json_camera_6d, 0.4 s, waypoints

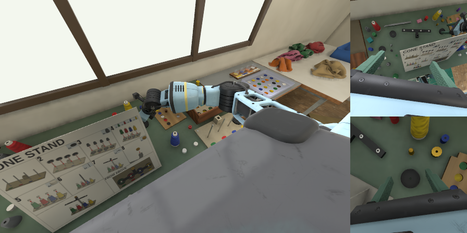R -186 15 658, -46 42 78, 35 -72 60, 78. L -464 61 134, -4 17 99, 100 -6 5, 110. Base. Head -30 50. Camera 1368, 0 -64 -77
{"right": {"position": [-0.186, 0.015, 0.658], "rotation": [-0.813, -0.551, -0.187, 0.353, -0.722, 0.596], "gripper": 0.078}, "left": {"position": [-0.464, 0.061, 0.134], "rotation": [-0.068, -0.984, 0.164, 0.997, -0.060, 0.052], "gripper": 0.110}, "base": [0.000, 0.000, 0.000], "head": [-0.525, 0.873]}

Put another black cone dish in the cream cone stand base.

{"right": {"position": [-0.186, 0.039, 0.685], "rotation": [-0.816, -0.548, -0.186, 0.345, -0.719, 0.603], "gripper": 0.038}, "left": {"position": [-0.464, 0.061, 0.134], "rotation": [-0.068, -0.984, 0.164, 0.997, -0.060, 0.052], "gripper": 0.110}, "base": [0.000, 0.000, 0.000], "head": [-0.524, 0.873]}
